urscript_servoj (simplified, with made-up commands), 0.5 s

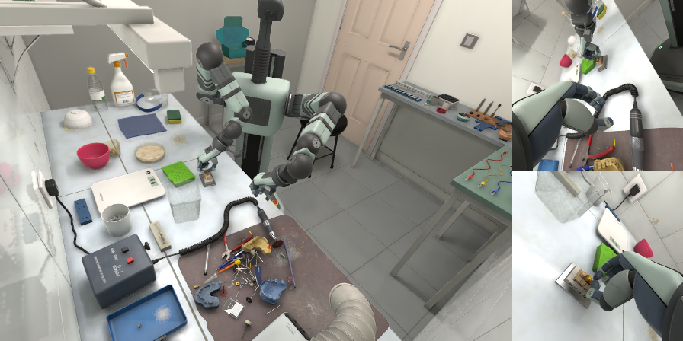R joints 140 -8 49 123 66 -18 80, 403 -121 35, 1 -1 -100, 50 -86 1, 0, tips 14 32 90, 16 46 92, 5 36 62, -8 34 55. L joints 123 17 37 63 12 -75 -110, 553 114 114, 0 -1 -100, 35 94 -1, 24, tips 12 -21 105, 20 -58 105, 5 -58 105, -8 -34 55. Torso joints 575. Base. Camera 1197 128 728, -78 -6 -62, -16 98 11
right: servoj([2.4479, -0.1322, 0.8481, 2.1550, 1.1593, -0.3203, 1.3916])
right: rq_move(255)
right: set_thumb([0.014, 0.032, 0.090])
right: set_index([0.016, 0.046, 0.092])
right: set_middle([0.005, 0.036, 0.062])
right: set_ring([-0.008, 0.034, 0.055])
left: servoj([2.1394, 0.3043, 0.6528, 1.1008, 0.2064, -1.3094, -1.9167])
left: rq_move(179)
left: set_thumb([0.012, -0.021, 0.105])
left: set_index([0.020, -0.058, 0.105])
left: set_middle([0.005, -0.058, 0.105])
left: set_ring([-0.008, -0.034, 0.055])
set_torso([0.575])
set_base([0.000, 0.000, 0.0000])

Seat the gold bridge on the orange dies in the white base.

right: servoj([2.4970, -0.0957, 0.8844, 2.1589, 1.1880, -0.3712, 1.3439])
right: rq_move(254)
right: set_thumb([0.015, 0.036, 0.088])
right: set_index([0.017, 0.040, 0.089])
right: set_middle([0.005, 0.036, 0.060])
right: set_ring([-0.008, 0.034, 0.054])
left: servoj([2.1450, 0.3069, 0.6533, 1.1076, 0.2077, -1.3073, -1.9161])
set_base([0.000, 0.000, -0.0001])
